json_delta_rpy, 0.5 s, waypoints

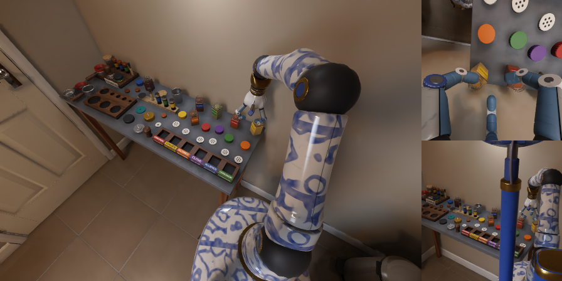R 570 40 944, 1 0 -100, 70 72 0, 48, tips 0 -32 133, 28 16 132, -28 16 132. Base. Camera 12 159 1519, 58 7 -81, 11 -99 0

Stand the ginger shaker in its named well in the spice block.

{"arm": {"position": {"x": 3.4, "y": -22.0, "z": -0.5}, "rotation": {"roll": 0.9, "pitch": -0.7, "yaw": -41.9}, "thumb": {"thumb_x": 0.0, "thumb_y": 0.0, "thumb_z": -0.1}, "index": {"index_x": 0.5, "index_y": 0.5, "index_z": 0.4}, "middle": {"middle_x": -0.5, "middle_y": 0.5, "middle_z": 0.4}}}
